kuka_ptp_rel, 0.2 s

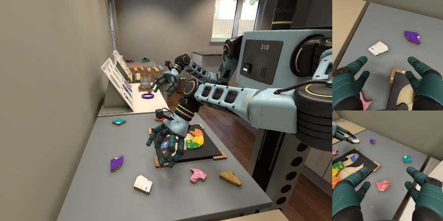R joints -15 34 21 134 68 -72 65, 448 -245 161, 63 53 -57, 64 -77 0, 79, tips 19 -48 131, 19 48 131, -19 48 131, -19 -48 131. L joints 76 43 -94 115 -140 83 5, 517 157 80, 54 15 -83, 29 -96 1, 84, tips 19 50 131, 19 -50 131, -19 -50 131, -19 50 131. Torso joints 728. Base. Camera 579 593 422, -17 -90 -41, -98 18 1

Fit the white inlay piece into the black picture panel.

R: GRIP(79.9)
L: PTP_REL {A1 -0.54, A2 -4.58, A3 2.05, A4 -7.96, A5 2.20, A6 6.01, A7 7.54}
L: GRIP(84.4)
